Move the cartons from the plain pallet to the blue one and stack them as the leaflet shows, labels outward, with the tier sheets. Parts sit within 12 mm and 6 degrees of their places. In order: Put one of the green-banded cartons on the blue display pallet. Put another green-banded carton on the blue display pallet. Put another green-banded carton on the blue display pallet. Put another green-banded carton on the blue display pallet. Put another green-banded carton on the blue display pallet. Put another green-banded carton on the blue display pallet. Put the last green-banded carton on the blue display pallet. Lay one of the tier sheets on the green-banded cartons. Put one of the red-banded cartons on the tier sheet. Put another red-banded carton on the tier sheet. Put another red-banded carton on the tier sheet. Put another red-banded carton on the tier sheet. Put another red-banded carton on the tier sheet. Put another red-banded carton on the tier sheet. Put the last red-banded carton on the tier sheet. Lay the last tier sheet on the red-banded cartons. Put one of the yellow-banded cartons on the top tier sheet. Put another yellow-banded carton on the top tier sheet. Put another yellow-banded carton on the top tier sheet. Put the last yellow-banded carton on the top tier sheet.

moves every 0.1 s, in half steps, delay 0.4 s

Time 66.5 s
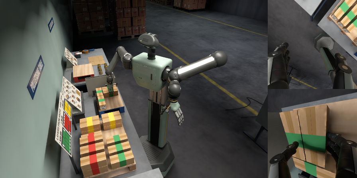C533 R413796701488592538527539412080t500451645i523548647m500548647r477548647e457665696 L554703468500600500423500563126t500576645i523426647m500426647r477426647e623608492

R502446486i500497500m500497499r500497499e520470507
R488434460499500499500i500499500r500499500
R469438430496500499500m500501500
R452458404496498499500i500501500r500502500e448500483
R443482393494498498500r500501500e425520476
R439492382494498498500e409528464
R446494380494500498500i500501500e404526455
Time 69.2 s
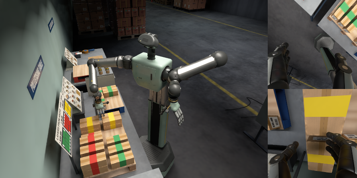C533 R409776564496599510535511407079t500451645i523547647m500547647r477547646e394668614 L554703468500600500423500563126t500576645i523426647m500426647r477426647e623608492

R595516424493500496500
R588522431494500498500
R573524447494498498500
R553520464
R530512481
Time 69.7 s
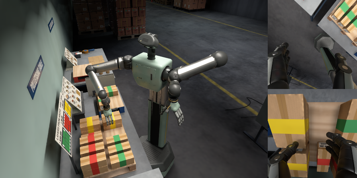C533 R434778539499600504537504407079t500451645i523547647m500547647r477547646e398673587 L554703468500600500422500563126t500576645i523426647m500426647r477426647e623608492

hold
hold
hold
hold
hold
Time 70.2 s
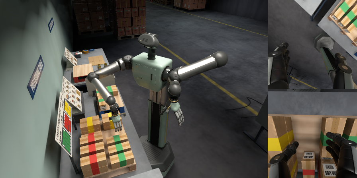C533 R448783528500600501537501407079t500451645i523547647m500547647r477547646e404679575 L554703468500600500423500563126t500576645i523426647m500426647r477426647e623608492

hold
R499500504
hold
hold
hold
B502502499
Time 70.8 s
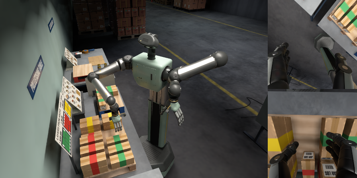C533 R448783528500600501537501407079t500451645i523547647m500547647r477547646e403679575 L554703468500600500423500563126t500576645i523426647m500426647r477426647e623608492

B508511494
B516524486
R502500494500500500500 B524535480
B529541477
B528541478
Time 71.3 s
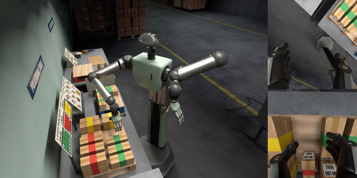C533 R448783528500600501537501407079t500451645i523547647m500547647r477547646e404679574 L554703468500600500423500563126t500576645i523426647m500426647r477426647e623608489

B522533482
B515522487
hold
hold
hold
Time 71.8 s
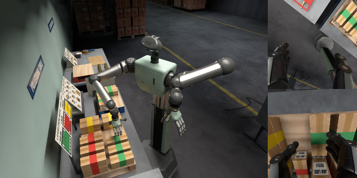C533 R450784512500600501531501405079t500451645i523547647m500547647r477547646e409679564 L551704445500600500427500568126t500576645i523426647m500426647r477426647e622608465

hold
hold
hold
hold
hold
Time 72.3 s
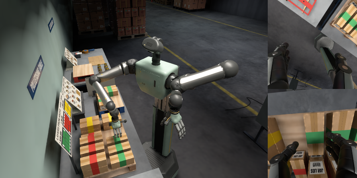C533 R450783511500600500529500404079t500451645i523547647m500547647r477547646e410679561 L550702441500600499429501570126t500576645i523426647m500426647r477426647e621608458

hold
hold
R494532495
R489564488
R491570492
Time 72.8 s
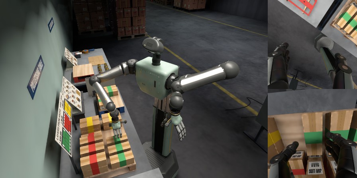C533 R451783509500600501529501404079t500451645i523547647m500547647r477547646e410679560 L550703439500600500429500570126t500576645i523426647m500426647r477426647e621608457

R496560499
R502546504497500500500
R502532504
R500516503
R500504503
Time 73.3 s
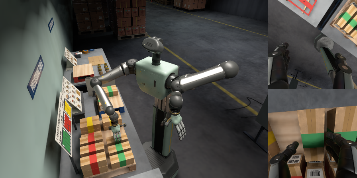C533 R449796507500600501529501404079t500451645i523547647m500547647r477547646e413687559 L550703439500600500429500570126t500576645i523426647m500426647r477426647e621608457

hold
hold
Rt500502500i500498500m500498500r500498500
Rt500505500i500495500m500495500r500495500
hold
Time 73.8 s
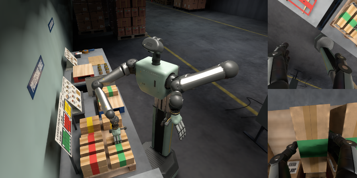C533 R449802508500600500529500404079t500451645i523547647m500547647r477547646e414690559 L550703440500600500429500570126t500576645i523426647m500426647r477426647e621608457

Ri500495500m500495500r500495500
Rt500503500i500501500m500501500r500500501
Ri500501500m500501500r500501500
Rt500504500r500501500
Rt500504500
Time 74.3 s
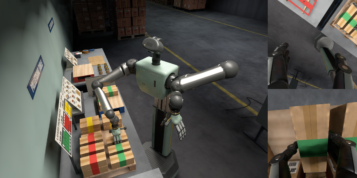C533 R449802508500600500529500404072t500454645i523544647m500544647r477544646e414690559 L550703439500600500429500570126t500576645i523426647m500426647r477426647e621608457

Ri500498500m500498500r500498500
Rt500512499i500493500m500492500r500493500
Rt500521496i500487499m500487499r500488499
Rt500524495i500486499m500486499r500486499
Rt500525494i500485498m500485498r500485498
R500494503t500524495
R500468503t500523495i500486499r500486499e493478499
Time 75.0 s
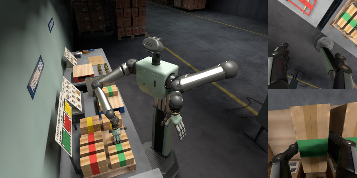C533 R449802508500600500529500404068t500458645i523544647m500544647r477544647e413690559 L550703439500600500429500570126t500576645i523426647m500426647r477426647e621608457

R501434501t500522496m500486499e487458499
R501396499t500521496i500487499m500487499r500487499e480438504
R501372501
R496360504t500521496r500488499e482414508
R491366510e486398506
R474372523e486386525 Le497502497
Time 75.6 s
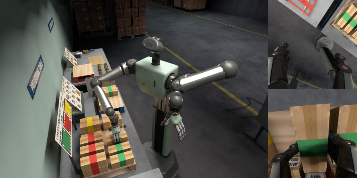C533 R449790508500600500529500404066t500459645i523543647m500543647r477543647e411682560 L550703439500600500429500570126t500576645i523426647m500426647r477426647e621608457

R459390541e486402555 Le498500496
R436426563e485440589
R419464586e486478616
R414492597e491502628
R414502600e501508629
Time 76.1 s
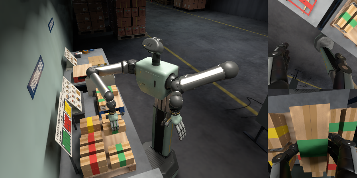C533 R444757512500600499529500404066t500459645i523543647m500543647r477543647e406657568 L550703439500600500429500570126t500576645i523426647m500426647r477426647e622608457

R421508604e512510623
R428510605e520512622
R436508609e531518616
R440508613e540522618
R446510615
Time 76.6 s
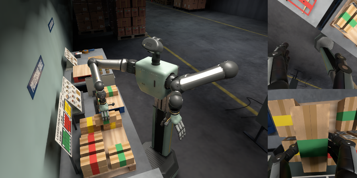C533 R423754535501600499529499404066t500459645i523543647m500543647r477543647e404655596 L550703440500600500429500570126t500576645i523426647m500426647r477426647e622608457

R453510616
R462510621501500501500
R469510625
R479512626
R488510623
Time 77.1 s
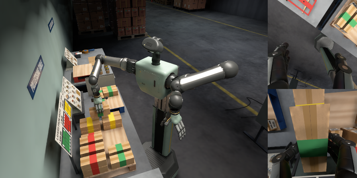C533 R405759568501600499529499404066t500459645i523543647m500543647r477543647e416662635 L550703440500600500429500570126t500576645i523426647m500426647r477426647e621608457

R496510628e578494569
R503508626
R511508630
R519508626
R529508624
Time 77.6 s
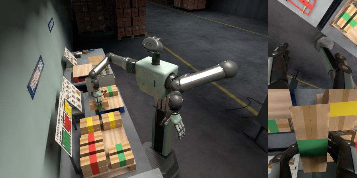C533 R399764602501600499529499404066t500459645i523543647m500543647r477543647e437666658 L550703440500600500429500570126t500576645i523426647m500426647r477426647e621608457

R536508623e583494536
R541508622e583494530 L504500498
R545508621e579490525
R552508619e576484520
R558512616e572484516
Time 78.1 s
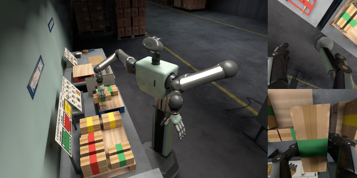C533 R404768637501600500529500404066t500459645i523543647m500543647r477543647e460663671 L550703440500600500429500570126t500576645i523426647m500426647r477426647e621608457

R557526604e557494511
R551546590e537510506
R536572559e510532501
R517588529e487544497
R505578510501498501500e483548495
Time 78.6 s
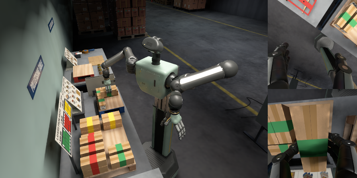C533 R416772666500600500529500404066t500459645i523543647m500543647r477543647e476661675 L550703440500600500429500570126t500576645i523426647m500426647r477426647e621608457

R501556501e488544495
R503524497e497526497
hold
R504494498
hold
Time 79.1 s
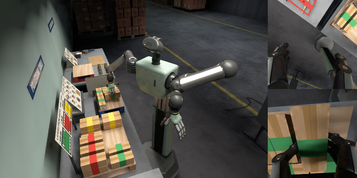C533 R422795677501600500530500404066t500459645i523543647m500543647r477543647e477672675 L550703440500600500429500570126t500576645i523426647m500426647r477426647e621608457

R500496500
R495510503
R489524503
R492526503
R497520500500502503500
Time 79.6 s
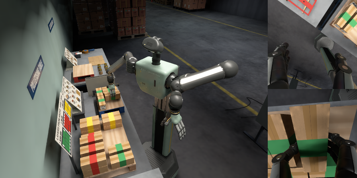C533 R423796677500600500530500404066t500459645i523543647m500543647r477543647e477674675 L550703440500600500429500570126t500576645i523426647m500426647r477426647e621608457

R503508500
hold
hold
hold
R500496500
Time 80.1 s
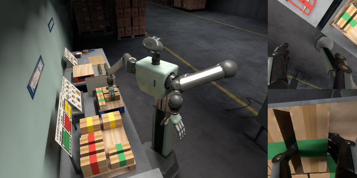C533 R421802678500600500529500404066t500459645i523543646m500543646r477543647e474678674 L550703440500600500429500570126t500576645i523426647m500426647r477426647e621608457

hold
hold
hold
R501494499500500500500
hold
hold
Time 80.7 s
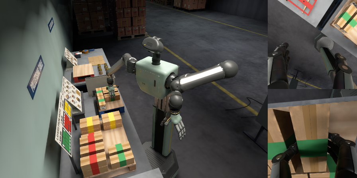C533 R421802678499600500529500404066t500459645i523543646m500543646r477543647e474678674 L550703440500600500429500570126t500576645i523426647m500426647r477426647e621608457

hold
R503494500t500520496i500489499m500489499r500489499
R503498500t500510499i500495500m500495500r500495500
Rt500499500i500500501m500500501r500500501
Ri500501500m500501500r500501500
hold
Rt500499500i500501500m500501500r500501500
Ri500502500m500502500r500502500
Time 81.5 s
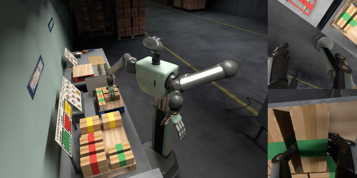C533 R421802678500600500529500404068t500458645i523544647m500543647r477543647e474677674 L550703440500600500429500570126t500576645i523426647m500426647r477426647e621608457

Rt500495500i500505500m500505500r500505500
Rt500493500
Rt500495500i500502500m500502500r500502500
hold
R501496499509500502500i500499500m500499500
R502490494523500507500
R504484493533500508500
R504480493536500511500
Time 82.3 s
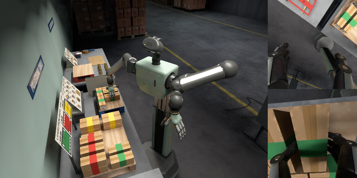C533 R421802678500600500529500404079t500452645i523549647m500549647r477548647e474677674 L550703440500600500429500570126t500576645i523426647m500426647r477426647e621608457

R502478491536500511500
R505480491535500509500e497498500
R503484497526500507500
R500492506
R497498516
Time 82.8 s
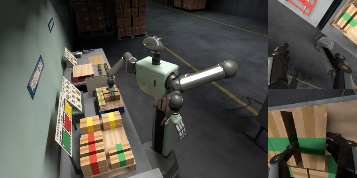C533 R421799677493597524528525407079t500451645i523548647m500548647r477548647e476674675 L550703440500600500429500570126t500576645i523426647m500426647r477426647e621608457

R494500522
R494500524501500501500r500498500
R494500524i500498500m500498500
R496500520i500497500m500497500
R497500513r500497500
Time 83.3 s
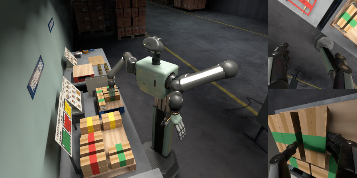C533 R421796678489592538527539412080t500451645i523549647m500549647r477549647e475674674 L550703440500600500429500570126t500576645i523426647m500426647r477426647e621608457

R498500509i500497500m500497500r500496499
Ri500497500m500497500
Rm500497500
Rr500497500
hold
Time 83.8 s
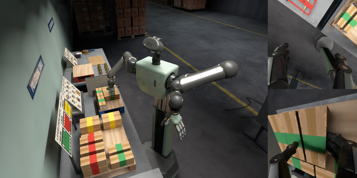C533 R420796682489592538527540412080t500451645i523549646m500549646r477549647e475673674 L550703440500600500429500570126t500576645i523426647m500426647r477426647e621608457

R501480496
R502452489e519478506
R498434469499500499500m500499501e513476503
R485430441497500500500i500501500m500501500r500501500
R471444412496500499500
R462468392494502498500r500502501e433510486
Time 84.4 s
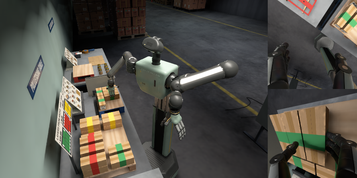C533 R419791682489592539527540412078t500451645i523546646m500546646r477546646e477671675 L550703440500600500429500570126t500576645i523426647m500426647r477426647e621608457

R457484379494502498500m500501500
R459488381494500498500r500501500e389490466
R466486382494500498500e375466451
R474488378493500496500e379468441
R480488372493500496500
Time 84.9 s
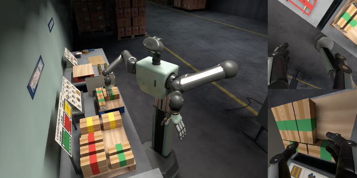C533 R411779658489593535526536411079t500451645i523547646m500547647r477547647e465670672 L550703440500600500429500570126t500576645i523426647m500426647r477426647e621608457

R483486375493502496500
R485484375493502499500
R491486377493500499500
R495486376491500498500
R501486378493500496500
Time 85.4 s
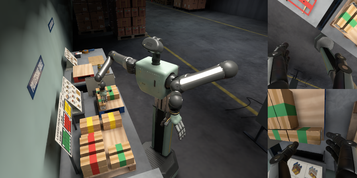C533 R404776624492595529527530409079t500451645i523547646m500547647r477547646e435665657 L550703440500600500429500570126t500576645i523426647m500426647r477426647e621608457

R507484375493500496500
R514484376493500499500
R518486374493502499500
R523486381493502496500e456494402
R530484379491500498500e461484396
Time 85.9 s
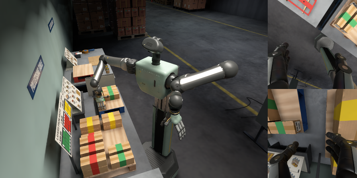C533 R402773594494597523527524407079t500451645i523547646m500547647r477547646e420666640 L550703440500600500429500570126t500576645i523426647m500426647r477426647e621608457

R534484383493500499500e470486396
R541486381491500498500e475480390
R544486387491500498500e482480393
R550484387491500498500e491484396
R554486390491500498500
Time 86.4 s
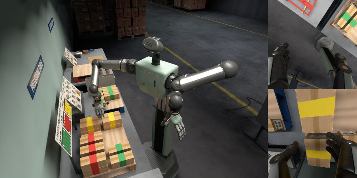C533 R408769560495598517527518405079t500451645i523547646m500547647r477547646e407665614 L550703440500600500429500570126t500576645i523426647m500426647r477426647e621608457

R559494392493500499500
R565506394494500498500
R566522401493500496500
R568538405491500498500e527532401
R570546409493502499500e534534402
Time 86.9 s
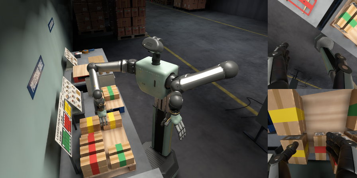C533 R423766525497599510527510404079t500451645i523547646m500547647r477547646e404662579 L550703440500600500429500570126t500576645i523426647m500426647r477426647e621608457

R571548414493502499500e540538407
R573546418493500499500
R568540427493500499500
R559534440493500499500
R544526456
